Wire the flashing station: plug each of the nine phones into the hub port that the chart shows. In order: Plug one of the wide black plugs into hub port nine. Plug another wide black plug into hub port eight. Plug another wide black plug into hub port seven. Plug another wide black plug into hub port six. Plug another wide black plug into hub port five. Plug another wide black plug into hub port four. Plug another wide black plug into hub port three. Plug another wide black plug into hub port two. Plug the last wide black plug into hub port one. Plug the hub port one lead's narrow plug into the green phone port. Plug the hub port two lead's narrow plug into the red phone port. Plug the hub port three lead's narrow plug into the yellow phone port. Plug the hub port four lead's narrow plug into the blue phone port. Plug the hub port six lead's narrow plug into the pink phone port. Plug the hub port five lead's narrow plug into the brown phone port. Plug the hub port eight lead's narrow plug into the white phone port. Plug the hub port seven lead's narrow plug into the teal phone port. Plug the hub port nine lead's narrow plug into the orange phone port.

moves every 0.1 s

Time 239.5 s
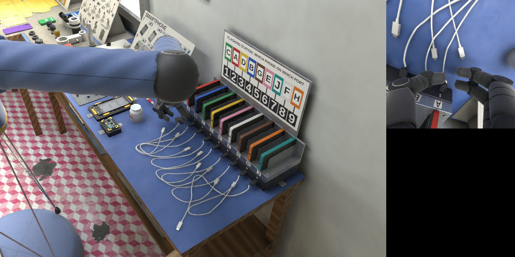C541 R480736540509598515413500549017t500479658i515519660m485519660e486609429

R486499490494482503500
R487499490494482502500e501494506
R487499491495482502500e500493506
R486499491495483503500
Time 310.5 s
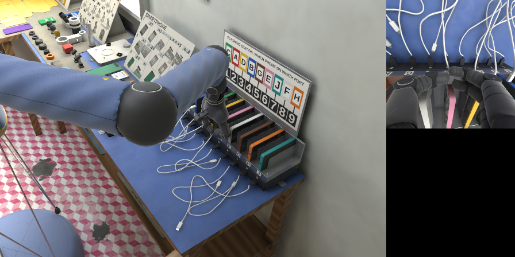C541 R522720504508597524443485581000t500487659i515505661m485514662e475604389

R503498503
hold
hold
R500498502t500513492i500490493m500485492
R498498501t500507495i500498496m500492495
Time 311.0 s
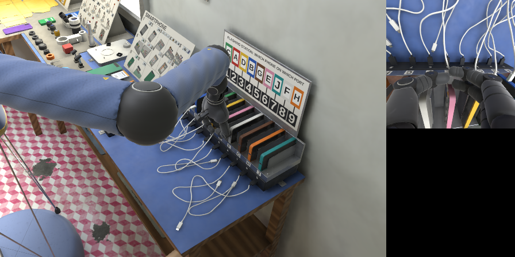C541 R522720505508597524442485580000t500487659i515505661m485514662e475604389

R498498500t500498499i500508498m500500497
Rt500494500i500511499m500504498
Ri500510500
Rt500495501
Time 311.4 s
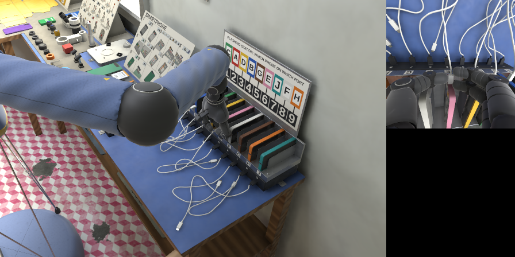C541 R522720505508597524442485580010t500483658i515515660m485516660e475604389

Rt500499500i500502500
hold
R498496500t500499500i500501500m500501500
R493488497
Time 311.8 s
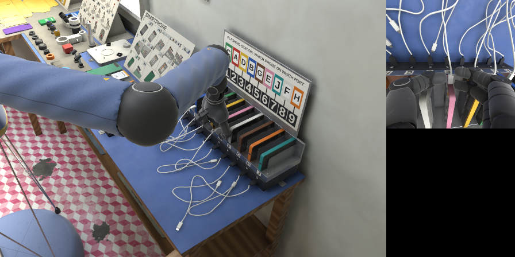C541 R522719504508597524443485580014t500481658i515518660m485518660e475603388

R488480492499500500500m500501500
R487484481497499500500
R489495470495498501500e493497486
R497504465492497501500e496496492
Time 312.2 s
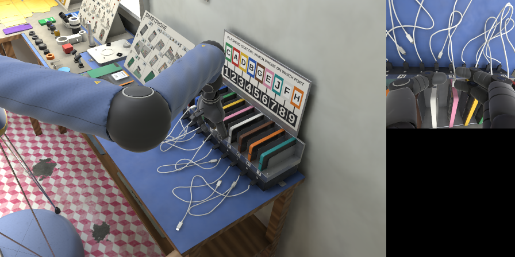C541 R518715495508598519441489580015t500480659i515518660m485518660e472602382

R504509463490496501500
R506513465490496500500
R506517466490497500500
R502524473493501500500
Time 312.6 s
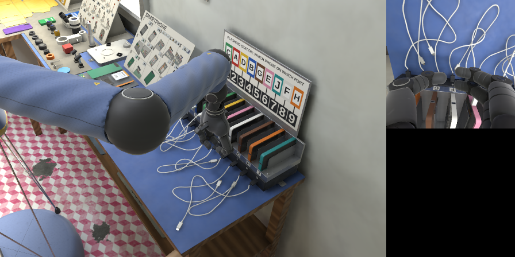C541 R521721480507600507437499578015t500480659i515518660m485518660e472602381

R498532482496504500500
R497538492e503513504
R497537504e507510512
R496526519
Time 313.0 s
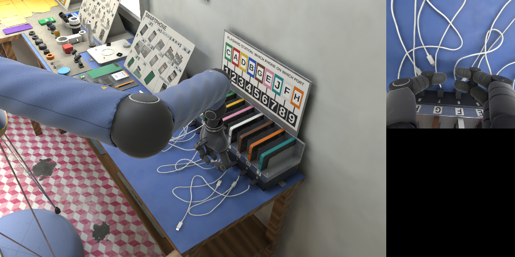C541 R520737478507600504440501580015t500480659i515518660m485518660e473606384

R494515531
R493506532
R494501524
R496498513
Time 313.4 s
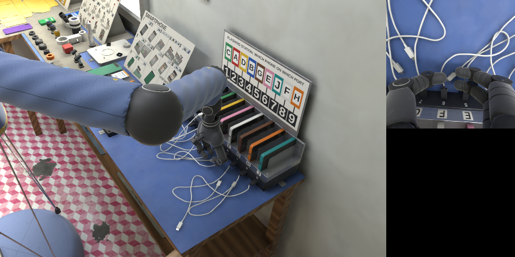C541 R518740490507600504440501580015t500480659i515518660m485518660e477608393

R498498505
hold
Rm500501500
R499499501t500501500m500500499
R498504501498500502500t500503499i500498499m500498499
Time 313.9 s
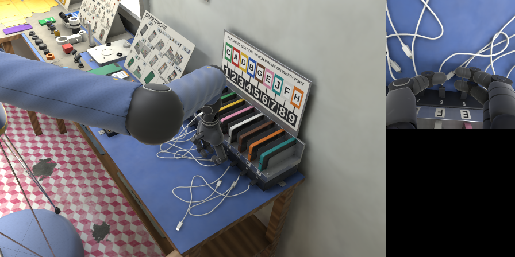C541 R518740490507600504440501580015t500480659i515518660m485519660e478608394

R497508502496499503500t500501500i500498500m500498500
R497510503496498504500t500502499i500498499m500498500
R498509503497497504500t500504498i500496499m500497499
R499506501497498503500t500500501i500500501m500500501
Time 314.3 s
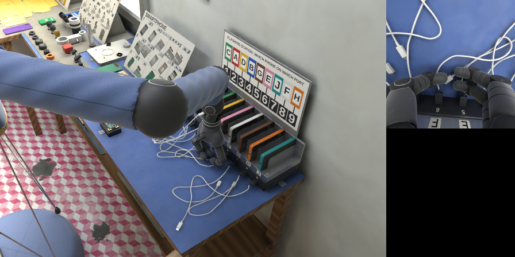C541 R517744491502600500439501579011t500482658i515517659m485516659e480610401

R499503501t500499501i500501501
R499501501
R499501500499500500500m500502501
Rt500499500
